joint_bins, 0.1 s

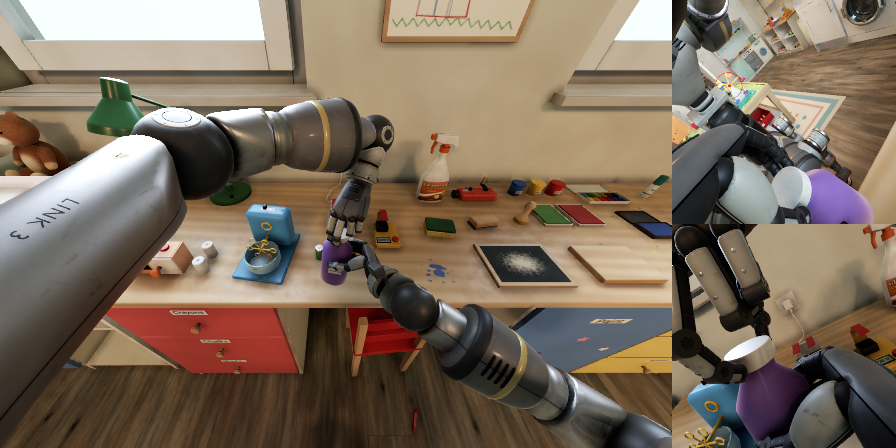R joints 38 37 -49 122 -7 -39 123, 582 -2 156, 33 88 -34, 94 -35 0, 50, tips 13 10 104, 17 73 105, 3 72 105, -11 72 102, -23 73 92. L joints 114 0 -105 58 122 -115 -141, 586 -9 221, -3 9 -100, 92 -38 -6, 35, tips 13 -16 104, 20 -63 105, 5 -64 105, -8 -34 55, -17 -33 50. Torso joints 190. Camera 251 0 552, 74 0 -67, 0 -100 0

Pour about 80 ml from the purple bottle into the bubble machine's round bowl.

128 128 128 128 128 128 128 113 128 128 128 128 128 128 128 128 128 128 128 128 128 128 128 128 128 128 128 128 128 128 52 129 118 122 127 133 126 127 133 126 128 128 128 128 128 128 128
